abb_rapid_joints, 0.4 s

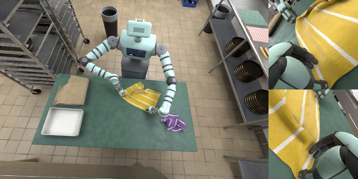R joints 78 60 -79 120 65 -56 58, 472 -79 20, 1 0 -100, 69 73 0, 36, tips 12 15 105, 18 63 105, 3 64 105. L joints 75 44 -53 46 144 -108 -61, 601 228 20, 0 0 -100, 31 95 0, 36, tips 12 -15 105, 18 -64 105, 3 -63 105. Torso joints 185. Base. Camera 944 49 1147, -43 -1 -90, -15 99 7
T_ROB_R: MoveAbsJ [77.8,59.7,-79.0,119.8,65.2,-55.5,58.5], vmax, fine, tool0;
T_ROB_R: g_MoveTo 36.0;
T_ROB_R: Set_thumb [12.1,15.0,104.8];
T_ROB_R: Set_index [17.7,63.4,105.2];
T_ROB_R: Set_middle [3.4,63.7,105.1];
T_ROB_L: MoveAbsJ [74.7,43.6,-52.6,46.0,143.9,-107.6,-61.2], vmax, fine, tool0;
T_ROB_L: g_MoveTo 36.3;
T_ROB_L: Set_thumb [12.3,-14.6,104.9];
T_ROB_L: Set_index [18.0,-63.6,105.5];
T_ROB_L: Set_middle [3.4,-63.5,105.4];
Set_torso [184.5];
Set_base [0.0,0.0,0.0];

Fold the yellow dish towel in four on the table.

T_ROB_R: MoveAbsJ [77.1,59.5,-79.1,119.5,64.4,-55.3,58.4], vmax, fine, tool0;
T_ROB_R: Set_thumb [12.3,15.1,104.4];
T_ROB_R: Set_index [18.1,63.8,105.3];
T_ROB_R: Set_middle [3.7,63.3,105.1];
T_ROB_L: MoveAbsJ [74.4,43.3,-52.5,45.7,143.5,-107.3,-61.7], vmax, fine, tool0;
T_ROB_L: Set_thumb [12.2,-14.7,105.0];
T_ROB_L: Set_index [18.1,-63.4,105.5];
T_ROB_L: Set_middle [3.4,-64.1,105.4];
Set_base [0.2,-0.1,0.0];
